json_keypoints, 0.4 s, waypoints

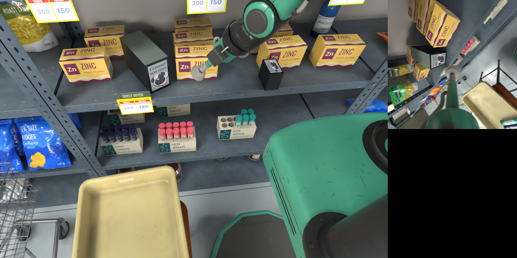R 419 292 1066, 47 38 -80, -59 -54 -60, 40. Camera -94 363 1480, 61 -7 -79, -12 -99 0
{"arm": {"points": [363.1, 246.6, 1162.3, 436.8, 308.3, 1084.4, 401.5, 275.8, 1048.4]}}

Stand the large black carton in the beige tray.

{"arm": {"points": [387.1, 292.4, 1088.3, 482.8, 362.4, 1053.2, 465.7, 334.8, 1002.7]}}
